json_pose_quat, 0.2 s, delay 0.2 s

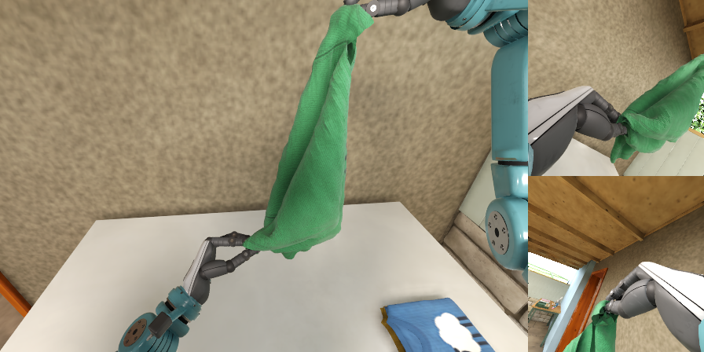R 478 -157 1519, 0 90 -43, 35 41 84, 0, tips 14 37 125, 22 49 125, 4 46 124. L 449 -18 1135, 12 -98 16, -95 -16 -29, 0, tips 15 -40 125, 22 -51 126, 8 -51 125. Base. Head -6 32. Camera 126 -9 1491, 85 -9 -52, -10 -99 0
{"right": {"position": [0.478, -0.157, 1.519], "rotation": [0.093, -0.153, -0.833, -0.523], "gripper": 0.000, "thumb": [0.014, 0.037, 0.125], "index": [0.022, 0.049, 0.125], "middle": [0.004, 0.046, 0.124]}, "left": {"position": [0.449, -0.018, 1.135], "rotation": [0.416, 0.417, -0.498, 0.636], "gripper": 0.000, "thumb": [0.015, -0.040, 0.125], "index": [0.022, -0.051, 0.126], "middle": [0.008, -0.051, 0.125]}, "base": [0.000, 0.000, 0.000], "head": [-0.100, 0.550]}

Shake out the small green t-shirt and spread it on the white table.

{"right": {"position": [0.479, -0.195, 1.495], "rotation": [0.157, -0.275, -0.796, -0.517], "thumb": [0.020, 0.075, 0.105], "index": [0.018, 0.024, 0.112], "middle": [0.005, 0.037, 0.118]}, "left": {"position": [0.445, 0.000, 1.158], "rotation": [0.379, 0.360, -0.598, 0.608], "thumb": [0.020, -0.076, 0.105], "index": [0.018, -0.025, 0.112], "middle": [0.005, -0.039, 0.118]}}
